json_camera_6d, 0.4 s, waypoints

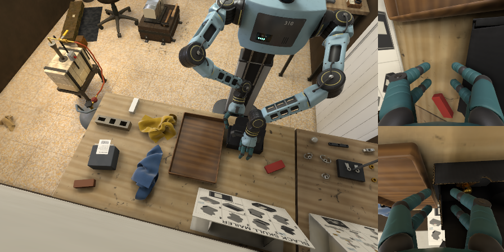R 233 2 1088, -14 91 39, 97 21 -14, 33, tips 18 -25 131, 19 25 131, -19 28 131, -19 -26 131. L 280 138 1032, -8 77 63, 20 -61 77, 39, tips 19 27 131, 19 -28 131, -19 -27 131, -19 27 131. Base. Camera 1054, -1 -46 -89
{"right": {"position": [0.233, 0.002, 1.088], "rotation": [0.211, -0.361, 0.908, 0.968, 0.207, -0.143], "gripper": 0.033, "thumb": [0.018, -0.025, 0.131], "index": [0.019, 0.025, 0.131], "middle": [-0.019, 0.028, 0.131], "ring": [-0.019, -0.026, 0.131]}, "left": {"position": [0.280, 0.138, 1.032], "rotation": [-0.976, -0.189, 0.108, 0.203, -0.609, 0.767], "gripper": 0.039, "thumb": [0.019, 0.027, 0.131], "index": [0.019, -0.028, 0.131], "middle": [-0.019, -0.027, 0.131], "ring": [-0.019, 0.027, 0.131]}, "base": [0.000, 0.000, 0.000]}

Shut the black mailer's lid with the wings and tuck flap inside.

{"right": {"position": [0.254, -0.085, 1.064], "rotation": [-0.043, -0.338, 0.940, 0.983, 0.154, 0.101], "gripper": 0.034, "thumb": [0.018, -0.025, 0.131], "index": [0.019, 0.025, 0.131], "middle": [-0.019, 0.026, 0.131], "ring": [-0.019, -0.025, 0.131]}, "left": {"position": [0.280, 0.138, 1.034], "rotation": [-0.976, -0.188, 0.108, 0.202, -0.603, 0.772], "gripper": 0.039, "thumb": [0.018, 0.027, 0.131], "index": [0.019, -0.028, 0.131], "middle": [-0.019, -0.027, 0.131], "ring": [-0.019, 0.028, 0.130]}, "base": [0.000, 0.000, 0.000]}
